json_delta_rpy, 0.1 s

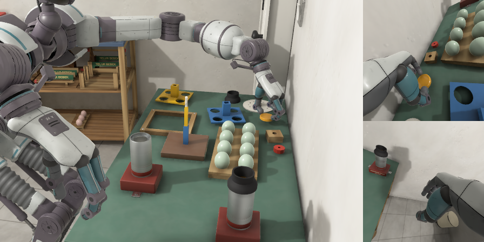R 535 -660 234, 0 0 -100, 94 -34 0, 56, tips 21 20 153, 30 96 155, 6 96 155. L 901 163 31, 1 0 -100, -71 71 -1, 26, tips 24 -25 134, 25 -89 136, 9 -56 78. Camera 812 -1173 660, -15 88 -45, 98 18 1

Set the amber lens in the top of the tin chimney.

{"left": {"position": {"x": -4.4, "y": -11.7, "z": 17.4}, "rotation": {"roll": 0.0, "pitch": 0.0, "yaw": -0.2}, "grip": 0.10}}
